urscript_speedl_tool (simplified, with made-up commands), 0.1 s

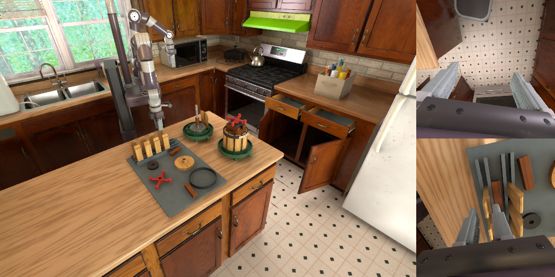R -327 705 1166, 0 100 1, 62 1 -78, 26. L -317 505 1856, 1 100 0, -37 1 93, 94. Base. Camera 1777, -2 57 82, 100 3 0

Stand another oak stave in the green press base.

right: speedl(in_tool([-0.004, -0.003, 0.045, 0.00, 0.00, 0.00]), a=5)
right: rq_move(185)
left: speedl(in_tool([0.000, 0.000, 0.000, 0.00, 0.00, 0.00]), a=5)
left: rq_move(0)
set_base([0.000, 0.000, 0.00])
